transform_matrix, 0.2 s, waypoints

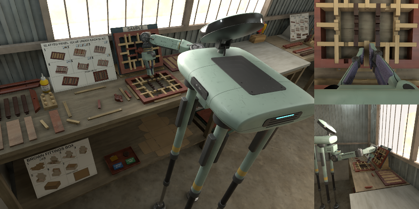R 688 101 65, -41 -8 -91, -19 98 0, 13. Base. Camera -547 612 861, 70 -34 -63, -35 -93 11
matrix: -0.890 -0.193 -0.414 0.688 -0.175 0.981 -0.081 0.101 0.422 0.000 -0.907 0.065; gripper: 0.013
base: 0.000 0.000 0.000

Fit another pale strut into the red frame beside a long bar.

matrix: -0.891 -0.192 -0.412 0.687 -0.174 0.981 -0.081 0.102 0.420 0.000 -0.907 0.060; gripper: 0.000
